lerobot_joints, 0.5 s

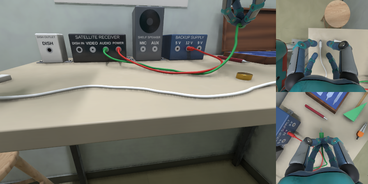R joints 137 63 -111 113 -84 85 75, 497 -266 114, 31 -39 -87, -94 3 -34, 1, tips 0 -6 121, 7 0 121, 0 9 122, -10 0 122. L joints 151 52 -113 128 -51 85 133, 320 202 109, -3 45 -89, 62 71 34, 38, tips 0 26 123, 26 0 123, 0 -26 123, -26 0 123. Torso joints 210. Base. Head -3 23. Camera 173 -5 70, 92 -5 -39, -5 -100 0
{"right_j1.pos": 136.6, "right_j2.pos": 63.3, "right_j3.pos": -111.1, "right_j4.pos": 113.2, "right_j5.pos": -84.0, "right_j6.pos": 85.3, "right_j7.pos": 74.5, "right_grip.pos": 1, "right_thumb_x.pos": 0.0, "right_thumb_y.pos": -5.6, "right_thumb_z.pos": 120.6, "right_index_x.pos": 6.6, "right_index_y.pos": 0.0, "right_index_z.pos": 120.8, "right_middle_x.pos": 0.0, "right_middle_y.pos": 9.1, "right_middle_z.pos": 122.4, "right_ring_x.pos": -9.6, "right_ring_y.pos": 0.0, "right_ring_z.pos": 122.4, "left_j1.pos": 150.6, "left_j2.pos": 52.1, "left_j3.pos": -113.0, "left_j4.pos": 127.5, "left_j5.pos": -51.2, "left_j6.pos": 85.2, "left_j7.pos": 133.4, "left_grip.pos": 30, "left_thumb_x.pos": 0.0, "left_thumb_y.pos": 25.5, "left_thumb_z.pos": 123.1, "left_index_x.pos": 25.7, "left_index_y.pos": 0.0, "left_index_z.pos": 122.9, "left_middle_x.pos": 0.0, "left_middle_y.pos": -26.0, "left_middle_z.pos": 123.2, "left_ring_x.pos": -26.1, "left_ring_y.pos": 0.0, "left_ring_z.pos": 123.2, "t1.pos": 210.4, "forward.pos": 0.0, "left.pos": 0.0, "turn_left.pos": 0.0, "pan.pos": -2.9, "tilt.pos": 22.9}

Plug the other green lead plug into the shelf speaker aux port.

{"right_j1.pos": 134.7, "right_j2.pos": 56.9, "right_j3.pos": -104.4, "right_j4.pos": 113.5, "right_j5.pos": -89.9, "right_j6.pos": 77.2, "right_j7.pos": 59.5, "right_grip.pos": 0, "right_thumb_x.pos": 0.0, "right_thumb_y.pos": 4.7, "right_thumb_z.pos": 113.3, "right_index_x.pos": -10.8, "right_index_y.pos": 0.0, "right_index_z.pos": 108.4, "right_middle_x.pos": 0.0, "right_middle_y.pos": -13.0, "right_middle_z.pos": 107.4, "right_ring_x.pos": 12.5, "right_ring_y.pos": 0.0, "right_ring_z.pos": 107.4, "left_j1.pos": 150.6, "left_j2.pos": 52.1, "left_j3.pos": -112.9, "left_j4.pos": 127.5, "left_j5.pos": -51.2, "left_j6.pos": 85.2, "left_j7.pos": 133.4, "left_grip.pos": 30, "left_thumb_x.pos": 0.0, "left_thumb_y.pos": 25.3, "left_thumb_z.pos": 122.8, "left_index_x.pos": 26.0, "left_index_y.pos": 0.0, "left_index_z.pos": 123.0, "left_middle_x.pos": 0.0, "left_middle_y.pos": -26.4, "left_middle_z.pos": 123.6, "left_ring_x.pos": -25.4, "left_ring_y.pos": 0.0, "left_ring_z.pos": 122.6, "t1.pos": 210.3, "forward.pos": 0.1, "left.pos": 0.0, "turn_left.pos": 0.0, "pan.pos": -3.0, "tilt.pos": 22.8}
